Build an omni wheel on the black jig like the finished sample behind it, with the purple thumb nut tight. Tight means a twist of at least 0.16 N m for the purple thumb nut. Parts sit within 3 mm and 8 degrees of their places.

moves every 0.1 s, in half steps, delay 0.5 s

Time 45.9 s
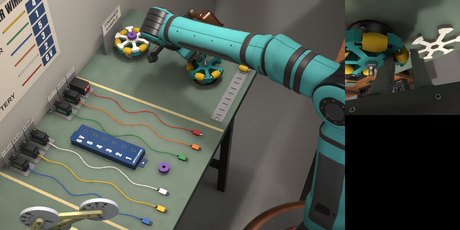C551 R507778531545582535439500579025

R554490494502412500500
R554498492502408500500
R554506490502408500500
R553508488502410502500
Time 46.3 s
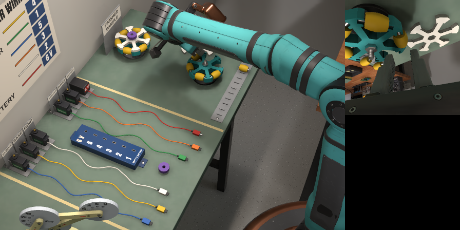C551 R509772531542582538432500574025

R549510488504414502500
R545510488502420502500
R541512488502426502500
R539512490502430502500
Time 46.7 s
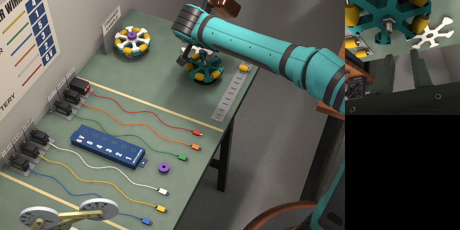C551 R517770531520583552407501536025

R539512490502432502500
R539512490504434502500
R539514488502434500500
R541514488502434500500
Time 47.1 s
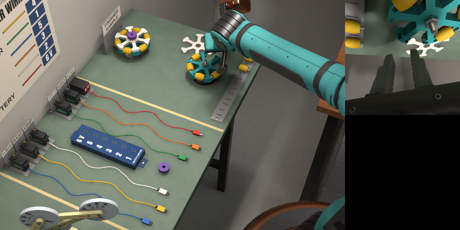C551 R525772530492583556401500486025

R541516488502430500500
R545518486502428502500
R545518488502440502500
R541516490502458502500
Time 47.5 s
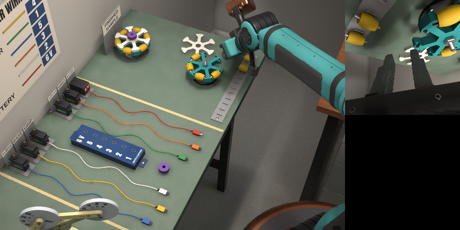C551 R531774528471583548414500449025

R528512493500476500500
R516506495
hold
R504498498500500500500
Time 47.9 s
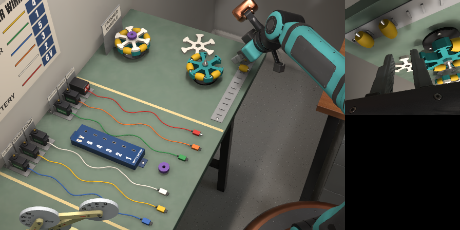C551 R538777526455582534440500420025

R502498498
hold
hold
R494506504500498500509
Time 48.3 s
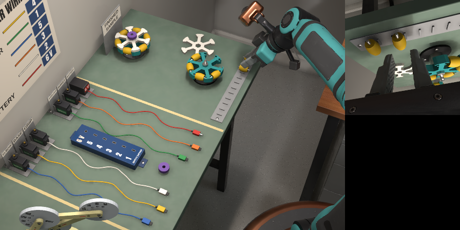C551 R543780525448582526456500410025

R488514505
R488526507
R494530504
R498528500
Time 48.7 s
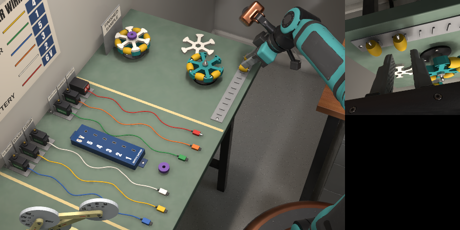C551 R544780525448582525456500410025

R500520498
hold
hold
hold
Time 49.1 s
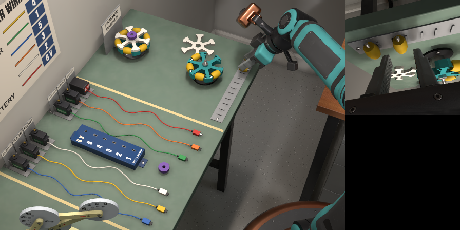C551 R542783526448582525457500410034

hold
hold
R500498498500500500466
hold
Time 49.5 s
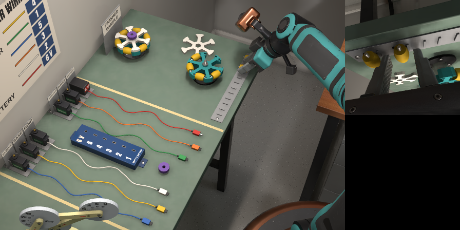C551 R542786526448582525457500410034

hold
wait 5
R502492498
R502480498
R496468498500508500500
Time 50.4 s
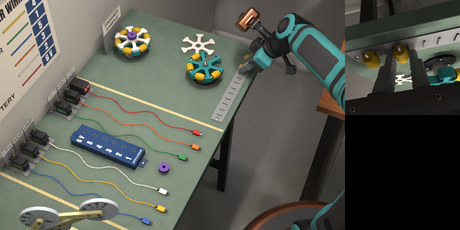C551 R542786526448582525457500410020

R488460497500522500500
R478458497500538500500
R470460497502552500500
R466464498502562500500
R464466498502566500500
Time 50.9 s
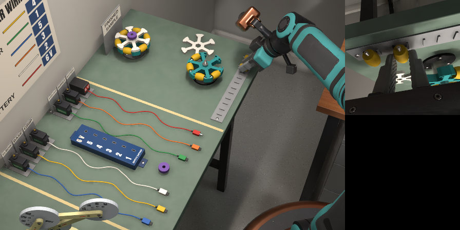C551 R542785526448582525457500410020

R464468496502566500500
R464470496502564500500
R464476494502564502500
R462484494502564502500
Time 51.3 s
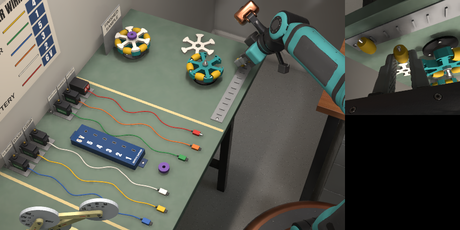C551 R538779526455582535438500422020

R462492494502560502500
R464502492502550500500
R470508493500536500500
R482508493500520500500
